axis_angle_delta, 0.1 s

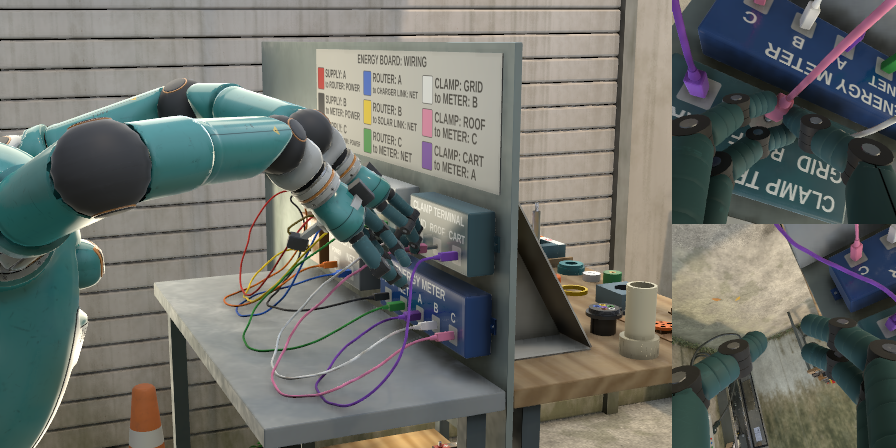R 525 -347 209, 68 0 -74, 30 92 27, 24, tips 0 -21 145, 12 20 147, -12 20 147. L 630 -162 203, 69 -1 -73, -27 93 -27, 0, tips 0 8 145, 12 -13 147, -12 2 142. Base. Camera 27 -1455 510, 34 92 -19, 94 -35 -1

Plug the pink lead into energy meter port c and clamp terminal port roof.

right position: 0.0 0.0 0.0; gripper: 2.4; thumb: 0.0 -0.1 0.0; index: 0.0 0.1 0.0; middle: 0.0 0.1 0.0
left position: 0.4 0.1 0.0; rotation: 0.08 -0.88 0.48 0.1; thumb: 0.0 -2.8 -1.7; index: 0.0 3.3 -2.0; middle: 0.0 1.4 -0.9
base: 0.0 0.0 0.0
